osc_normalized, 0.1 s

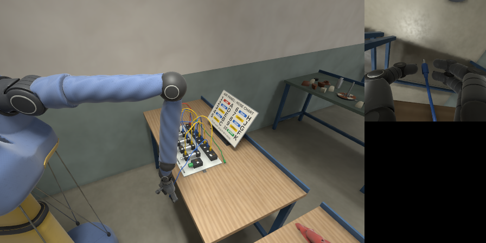R 90 -746 771, 11 -3 -99, 81 58 8, 31, tips 0 -27 158, 15 26 160, -15 26 160. Base. Camera -621 -824 1847, 82 -2 -57, -4 -100 -2

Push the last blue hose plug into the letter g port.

[0.015, -0.017, -0.015, 0.000, 0.000, 0.000, 0.60, 0.000, 0.000, 0.000, 0.000, 0.000, 0.000, 0.000, 0.000, 0.000, 0.000, 0.000, 0.000]
